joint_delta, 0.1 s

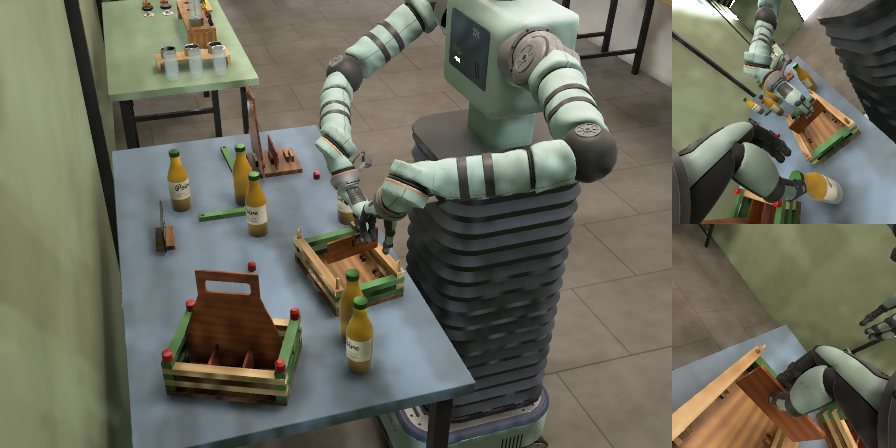R joints 63 7 -73 70 97 -59 -19, 369 160 129, 0 0 -100, -18 98 0, 0, tips 13 31 104, 18 43 106, 4 44 106. L joints 31 83 -40 100 137 -69 -45, 402 349 243, 0 0 -100, -27 96 0, 34, tips 13 -16 105, 18 -62 106, 4 -63 106. Torso joints 377. Base. Camera 802 1418 1019, -24 -81 -54, -96 29 -1

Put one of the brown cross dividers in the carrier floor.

R486509502516480523498500t501516494i499491496m500494497 L500500500501500500501501t500500500i500500500m500500500
